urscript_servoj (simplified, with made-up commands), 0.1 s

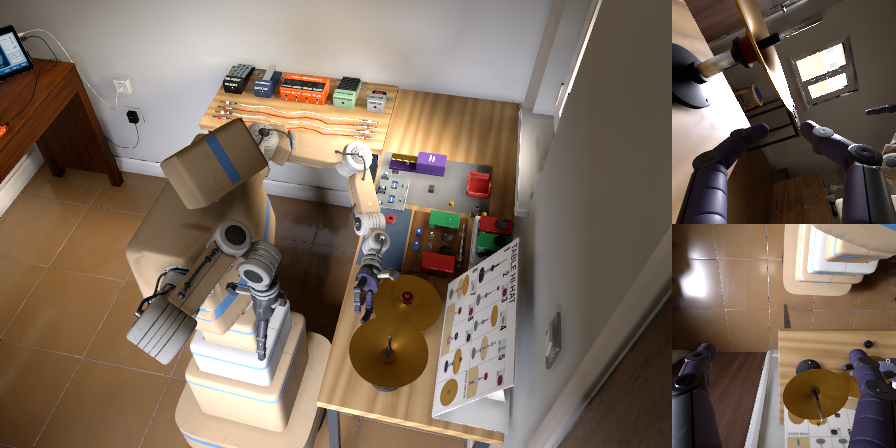R joints 158 37 -102 126 -84 59 86, 247 -244 333, 0 0 -100, 0 100 0, 126, tips 0 -74 146, 0 74 147. L joints 69 29 -109 88 19 28 -131, 404 -45 127, 4 -100 -3, -32 -4 95, 30, tips 0 24 146, 0 -23 147. Torso joints 435. Base. Camera 572 -845 1467, -18 62 -76, 97 25 -2
right: servoj([2.7627, 0.6501, -1.7837, 2.1913, -1.4594, 1.0252, 1.5024])
right: rq_move(0)
right: set_thumb([0.000, -0.074, 0.146])
right: set_index([0.000, 0.074, 0.147])
left: servoj([1.2124, 0.5004, -1.9062, 1.5319, 0.3334, 0.4882, -2.2897])
left: rq_move(194)
left: set_thumb([0.000, 0.024, 0.146])
left: set_index([0.000, -0.023, 0.147])
set_torso([0.435])
set_base([0.000, 0.000, 0.0000])

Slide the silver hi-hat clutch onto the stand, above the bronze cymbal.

left: servoj([1.2495, 0.6216, -1.9220, 1.5684, 0.3309, 0.4942, -2.3335])
